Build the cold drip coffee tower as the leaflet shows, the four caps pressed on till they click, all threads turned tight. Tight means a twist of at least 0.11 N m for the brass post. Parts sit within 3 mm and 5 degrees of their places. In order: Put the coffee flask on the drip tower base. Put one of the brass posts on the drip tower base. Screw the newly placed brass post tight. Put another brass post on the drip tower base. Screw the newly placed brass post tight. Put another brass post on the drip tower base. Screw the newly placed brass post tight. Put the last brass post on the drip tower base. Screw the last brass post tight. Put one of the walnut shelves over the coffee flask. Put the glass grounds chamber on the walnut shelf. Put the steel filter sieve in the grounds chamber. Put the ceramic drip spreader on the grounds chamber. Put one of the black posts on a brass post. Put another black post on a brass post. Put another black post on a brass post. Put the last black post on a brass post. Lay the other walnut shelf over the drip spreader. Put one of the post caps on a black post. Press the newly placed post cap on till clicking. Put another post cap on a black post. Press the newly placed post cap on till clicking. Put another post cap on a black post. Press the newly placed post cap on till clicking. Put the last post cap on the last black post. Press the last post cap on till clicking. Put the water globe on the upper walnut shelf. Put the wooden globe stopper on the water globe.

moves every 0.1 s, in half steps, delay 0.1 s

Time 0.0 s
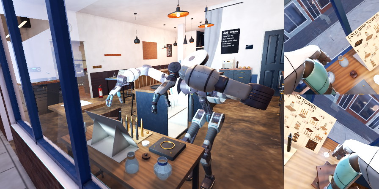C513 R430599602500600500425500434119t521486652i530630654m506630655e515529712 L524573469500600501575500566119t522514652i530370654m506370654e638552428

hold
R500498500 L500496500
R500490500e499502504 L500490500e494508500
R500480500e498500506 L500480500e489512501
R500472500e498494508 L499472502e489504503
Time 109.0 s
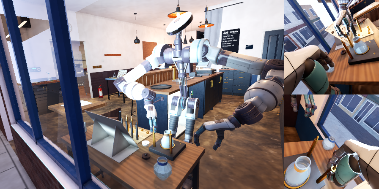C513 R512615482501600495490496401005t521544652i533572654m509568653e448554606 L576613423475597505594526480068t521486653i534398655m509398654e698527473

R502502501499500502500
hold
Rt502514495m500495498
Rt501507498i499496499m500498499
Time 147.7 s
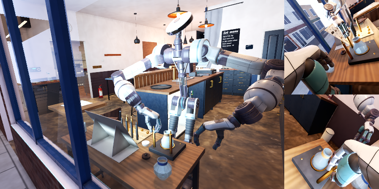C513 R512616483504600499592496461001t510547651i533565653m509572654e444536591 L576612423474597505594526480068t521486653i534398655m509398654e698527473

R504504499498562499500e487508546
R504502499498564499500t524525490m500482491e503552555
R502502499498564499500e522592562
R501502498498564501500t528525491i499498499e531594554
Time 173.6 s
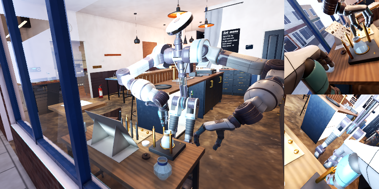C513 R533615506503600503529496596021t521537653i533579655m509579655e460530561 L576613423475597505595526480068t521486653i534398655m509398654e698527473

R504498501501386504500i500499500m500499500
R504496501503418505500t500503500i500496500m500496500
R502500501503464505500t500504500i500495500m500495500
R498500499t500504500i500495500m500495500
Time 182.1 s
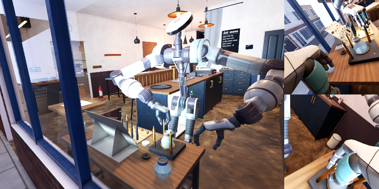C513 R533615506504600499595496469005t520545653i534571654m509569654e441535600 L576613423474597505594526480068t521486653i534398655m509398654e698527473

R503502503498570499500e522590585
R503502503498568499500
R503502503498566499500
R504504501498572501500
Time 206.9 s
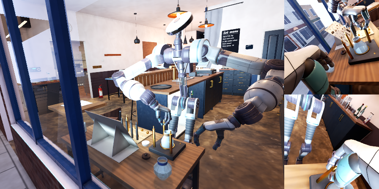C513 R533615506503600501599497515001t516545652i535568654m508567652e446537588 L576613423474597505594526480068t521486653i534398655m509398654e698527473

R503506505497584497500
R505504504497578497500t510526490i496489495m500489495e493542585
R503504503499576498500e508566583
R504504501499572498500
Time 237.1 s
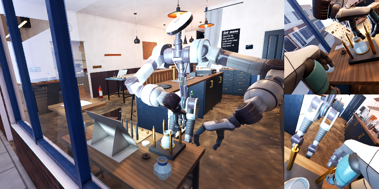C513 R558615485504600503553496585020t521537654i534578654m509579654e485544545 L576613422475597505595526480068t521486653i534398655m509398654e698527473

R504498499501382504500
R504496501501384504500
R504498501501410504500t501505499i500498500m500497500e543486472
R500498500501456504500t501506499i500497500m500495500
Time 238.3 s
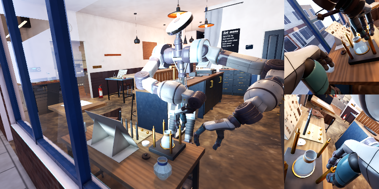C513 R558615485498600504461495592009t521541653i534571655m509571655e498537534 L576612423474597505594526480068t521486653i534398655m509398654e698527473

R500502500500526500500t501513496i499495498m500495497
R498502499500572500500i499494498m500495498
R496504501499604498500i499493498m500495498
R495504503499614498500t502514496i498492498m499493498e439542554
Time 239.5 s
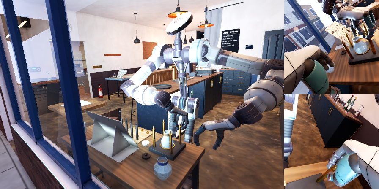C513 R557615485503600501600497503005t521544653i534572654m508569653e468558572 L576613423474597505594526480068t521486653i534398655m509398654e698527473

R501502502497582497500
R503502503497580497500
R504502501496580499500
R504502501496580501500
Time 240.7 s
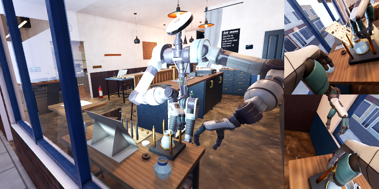C513 R558615486501600496505496400005t520544653i534571654m508568653e482587599 L576612423474597505594526480068t521486653i534398655m509398654e698527473

Rt501505499i500498500m500499500
Rt500499500i500501500m500501500
hold
Ri500501500m500501500
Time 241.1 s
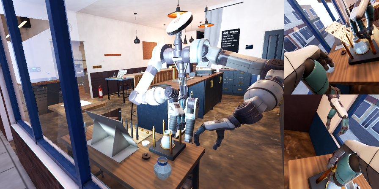C513 R558615486501600495505495400007t520543653i534572654m508569654e482587599 L576612423474597505594526480068t521486653i534398655m509398654e698527473

Rt500500499i500501500m500502500
Rt500498500i500504500m500504500
Rt501496500i500506500m500509500
R502500501t501495500m501507501
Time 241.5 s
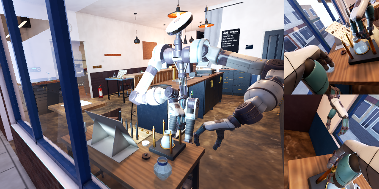C513 R558615485500600495505495400013t520540653i534575654m508572653e482587599 L576613423475597505594526480068t521486653i534398655m509398654e698527473

Rt501497500m501505501
R500500500500494500500t501499500
R500500500500458500500
R498498499500420500500
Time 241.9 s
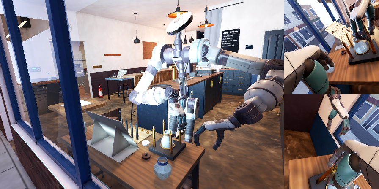C513 R559615485501600495511495401021t521537653i534579654m509578654e481587599 L576613423474597505594526480068t521486653i534398655m509398654e698527473

R494494498500408500500t500501500
R494496498501414498500
R497498497503418497500
R497498497503420497500
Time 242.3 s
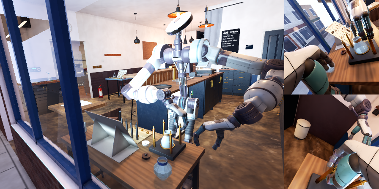C513 R558615486501600496569496428021t521537653i534579654m509578654e465570593 L576613423475597505595526480068t521486653i534398655m509398654e698527473

R499498498503420497500
R499500498503420497500e513468437
R499498496502414499500
R501498496502406499500
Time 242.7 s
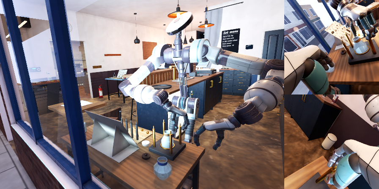C513 R557615485504600498598496480020t521537653i534579654m509579654e462558580 L576613423475597505595526480068t521486653i534398655m509398654e698527473

R503498497504400501500
R503500497504392501500
R505498497504384501500e581456388
R505498497503382503500
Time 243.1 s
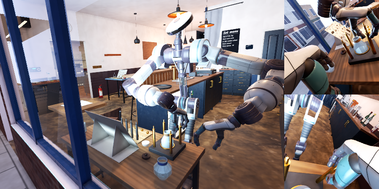C513 R557615485505600501584495554020t521537653i534579654m509579654e473553561 L576613423475597505595526480068t521486653i534398655m509398654e698527473

R505498497501384504500e585448403
R504498499501384504500
R504496499501384504500e571448431
R504498501501382504500
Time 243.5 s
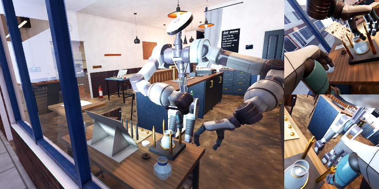C513 R558615485502600504512496599020t521537653i534579654m509579654e490543541 L576613422475597505595526480068t521486653i534398655m509398654e698527473

R502498501501408504500t500502500i500497500m500497500
R502498501503456505500t500504500i500496500m500495500
Ri500496500
Rt500504500i500496500m500495500
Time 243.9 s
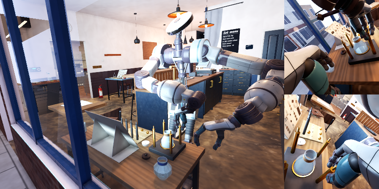C513 R558615485498600505461495592015t522540653i534576654m509575654e498535533 L577613423474597505594526480068t521486653i534398655m509398654e698527473

Rt500503500i500496500m500495500
Rt500504500i500496500m500495500
Rt500499500i500495500m500500499
Rt500503499i499499500m500498499
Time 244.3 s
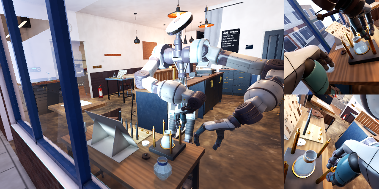C513 R558614485498600505461495592009t521542653i534572655m509571655e498535533 L576613423475597505594526480068t521486653i534398655m509398654e698527473

Rt501511496i498496498m500495497
Rt501514496i498495498m499493498
R500502500498526499500e492506506
R500504500498572499500i499494498
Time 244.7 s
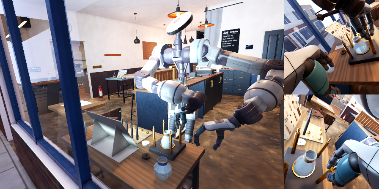C513 R558615485498600505463495593006t522544653i533572655m509570654e498535533 L576613423475597505594526480068t521486653i534398655m509398654e698527473

R498504501501604498500e457546544
R496504501501614498500t501512496i499492497m500494497
R498504501501616498500t501515496i498491497e428550571
R497504503499616498500t502516495i498491497m500494497
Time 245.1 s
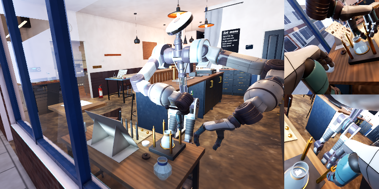C513 R558615484500600504538496593005t521544653i534571654m508568654e490543541 L576613423475597505595526480068t521486653i534398655m509398654e698527473

R497504503499616498500t502517494m500493497e414548599
R497504503499616498500
R499504504497610495500i498490496
R499504504497602495500e436534605
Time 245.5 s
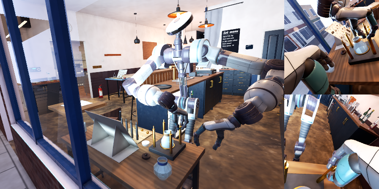C513 R558615485502600502595497531005t521544653i534571655m509569654e474552560 L576613423474597505594526480068t521486653i534398655m509398654e698527473

R501504504497594497500
R501504502497586497500
R501504502497580497500
R501502502498576499500
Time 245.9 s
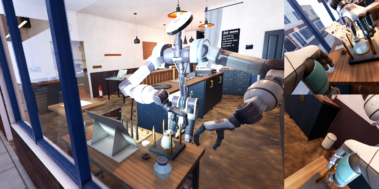C513 R557615485504600499593496463005t521544652i534571654m509568654e463558579 L576613423474597505594526480068t521486653i534398655m509398654e698527473

R503504503498576499500
R504504501496576499500
R503504503498578501500
R504504501498586501500
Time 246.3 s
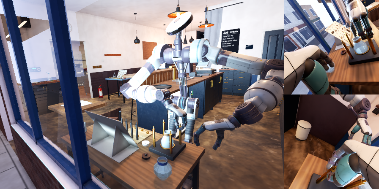C513 R558615485503600497558496419005t521544652i534571654m509568654e463566591 L576613423474597505594526480068t521486653i534398655m509398654e698527473

R504504499498596501500t501516495i498492497m500495497
R504502501497572503500t501507498i499497499m500498499
R504502499497532503500t501500500i500501500m500500501
R502502499t501499500m499500500
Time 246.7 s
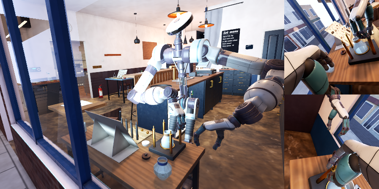C513 R558615486501600496506495400006t521544653i534571654m509569654e478584598 L577612423474597505594526480068t521486653i534398655m509398654e698527473

Rt501500500i500501500m500501500
Rt501500500i500501500
Rt500499500i500502500m501503500
Rt500495500i500506500m500507500
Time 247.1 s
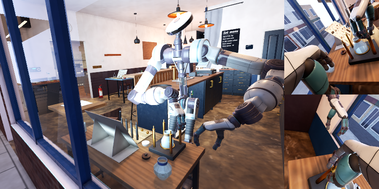C513 R558615485501600495505495400009t521541653i534573654m509570654e479585598 L576613423475597505594526480068t521486653i534398655m509398654e698527473

Rt500494500m500511500
Rt500496500m500510500
R500500500500498500500t500499500m500504500
R500500500502468501500t500501500m500499500
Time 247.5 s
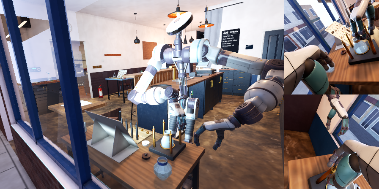C513 R558615485501600495506495400023t521536653i534578654m509581654e479585598 L576613423474597505594526480068t521486653i534398655m509398654e698527473

R498498499502428501500
R495494496500410500500
R495496496501412498500
R497498497501418496500
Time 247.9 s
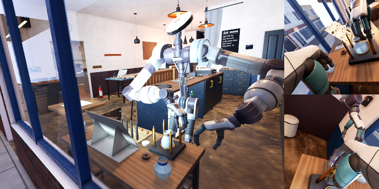C513 R558615485501600496560496420021t521537653i534578654m509579654e464568592 L576613423475597505595526480068t521486653i534398655m509398654e698527473

R497498497501422496500
R499498498503422497500
R499498498503422497500
R499498496502420499500
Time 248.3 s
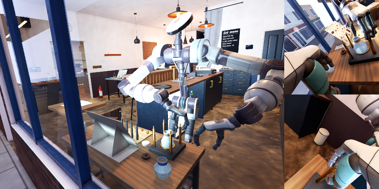C513 R558615486503600497592496460021t521537653i534578654m509579654e460557583 L576613423475597505595526480068t521486653i534398655m509398654e698527473

R499500496502414499500
R501498496502406499500
R503498497504396501500
R504498495503388503500
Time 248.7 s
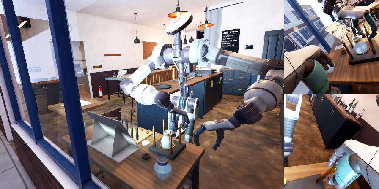C513 R557615485505600500597495526021t521537653i534578654m509579654e467552568 L576613423475597505595526480068t521486653i534398655m509398654e698527473

R505498497503384503500e586456391
R505498497501384502500
R505498497501384502500e585450411
R504498499503384505500
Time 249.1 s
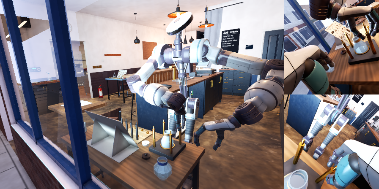C513 R558615485504600503543496590021t521537653i534578654m509579654e483545547 L576613422475597505595526480068t521486653i534398655m509398654e698527473

R504496499501382504500e568448436
R504498501501390504500t500501500i499499500e552474461
R502498501501432504500t500504500i499496500m500496500
R502500501501476504500e514506496
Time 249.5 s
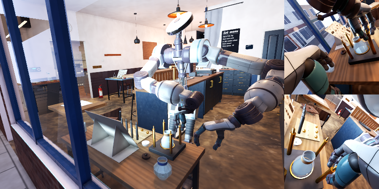C513 R558615485500600505465496593020t521537653i534578654m509579654e496536534 L577613422474597505594526480068t521486653i534398655m509398654e698527473

Rt500504500i500496500
Rt500504500i500496500m500496500
Ri500496500
Rt501498500i500496500m500496500
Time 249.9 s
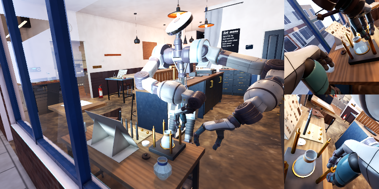C513 R558615485498600505461495592011t521542653i533573655m509573654e498537534 L576612423475597505594526480068t521486653i534398655m509398654e698527473

Ri500501500m500496501
Rm500496501
Rt500504499i500497499m500500499
Rt501511497i499493498m500497497
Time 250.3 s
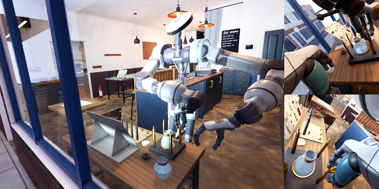C513 R558615485498600505461495592011t522540653i534573655m509570655e498537534 L576613423475597505594526480068t521486653i534398655m509398654e698527473

Rt501517495i498490497m499494496
R500500500500508500500t501512497i499493498m499495498
R498502499500548500500
R498504499498592499500i499493498e469544537
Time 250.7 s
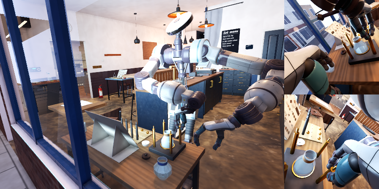C513 R558615485498600504467495594006t521544652i534571655m508569653e498537534 L576613422474597505594526480068t521486653i534398655m509398654e698527473

R496506501499612498500t502512497i498492498
R496504501501616498500t502514496i498491497m500496498e438552566
R497504503501616498500t503515495i498490497m500495498
R497506503499616498500t504516495e422552593
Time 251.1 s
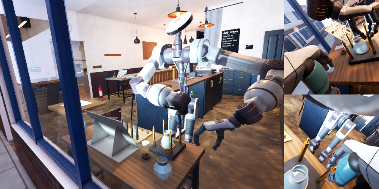C513 R558615485501600504548496588005t520544653i534570655m508569653e489547544 L576613423475597505595526480068t521486653i534398655m509398654e698527473

R497504503499616498500
R497504503497614497500
R499504504497608495500e434544612
R499504504497602495500
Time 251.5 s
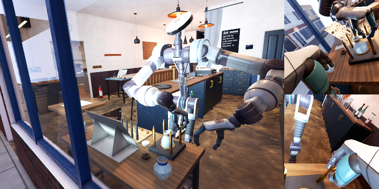C513 R558615485503600502599497512004t520544652i535570655m508568653e470559570 L576613423474597505594526480068t521486653i534398655m509398654e698527473

R501504502497594497500
R501504502496588499500
R501504502496584499500
R503504503496582499500
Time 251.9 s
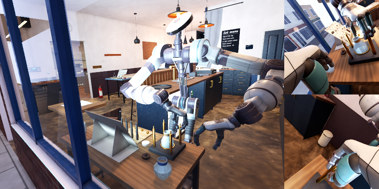C513 R557615485503600499589497454004t520544652i535570655m508568653e465564583 L576613423474597505594526480068t521486653i534398655m509398654e698527473

R503504503496582499500
R504504501496584499500t505517494i497491496
R504504501498590501500
R504504499497594503500
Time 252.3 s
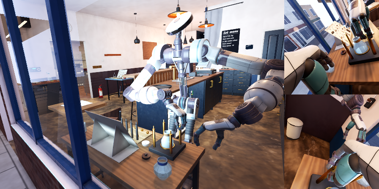C513 R558615486503600497544496410004t520544652i534570654m508568653e469576596 L576613423474597505594526480068t521486653i534398655m509398654e698527473

R504504499497570503500
R502502499497532503500
hold
R501502498499500502500
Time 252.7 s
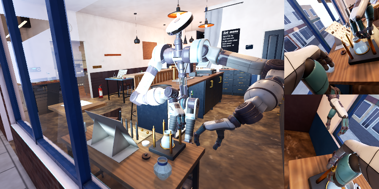C513 R558615486501600495505495400004t520544652i534570654m508568653e484589601 L576612423474597505594526480068t521486653i534398655m509398654e698527473

hold
Rt505515496m500497499
Rt502507498i499496498m500499499
Rt500499500i500501500m500500499
Rm500501500
Ri500501500
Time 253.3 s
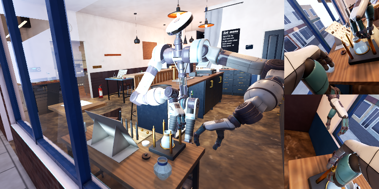C513 R558615486501600495505495400007t520543652i534571654m508569653e484589601 L576612423474597505594526480068t521486653i534398655m509398654e698527473

R502502499t500499500i500501500m500502501
Rt500499500i500502500m500503501
Rt500495500i500506500m500508501
Rt501494500i499507500m501510500
Ri499504500m501507500
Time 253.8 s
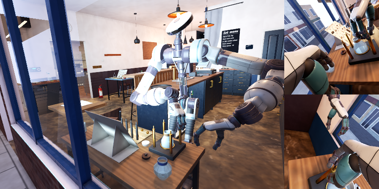C513 R558615485500600495505495400015t520539653i534576654m508574654e484589600 L576613423475597505594526480068t521486653i534398655m509398654e698527473

Rt501499500
R500498500500470500500t501501501m500500501
R500498500500428500500
R494496498500408500500
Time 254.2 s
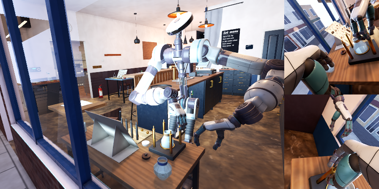C513 R559615486500600495522495402022t521536653i533578654m509579654e481587600 L577612423474597505594526480068t521486653i534398655m509398654e698527473

R492496498501410498500t500501500
R495498496503416497500
R497498497503418497500
R499498498503418497500e488446439
